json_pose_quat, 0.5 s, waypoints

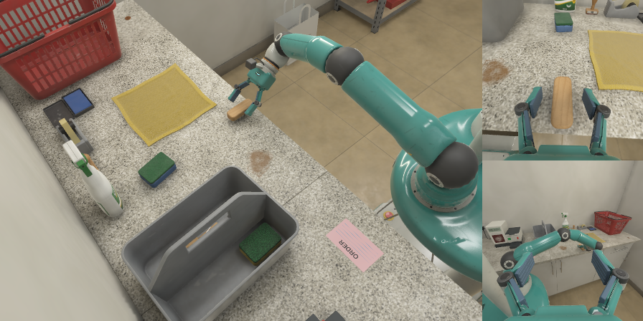R 265 -113 435, 30 95 -12, 95 -30 5, 96. L 634 375 44, -3 84 -55, 100 3 0, 70. Camera -56 841 958, 47 -30 -83, -62 -78 -7
{"right": {"position": [0.265, -0.113, 0.435], "rotation": [0.378, -0.594, -0.455, -0.546], "gripper": 0.096}, "left": {"position": [0.634, 0.375, 0.044], "rotation": [0.342, -0.613, -0.630, -0.331], "gripper": 0.070}}

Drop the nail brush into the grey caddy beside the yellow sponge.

{"right": {"rotation": [0.378, -0.593, -0.455, -0.546]}, "left": {"position": [0.634, 0.376, 0.026], "rotation": [0.343, -0.611, -0.632, -0.330], "gripper": 0.030}}
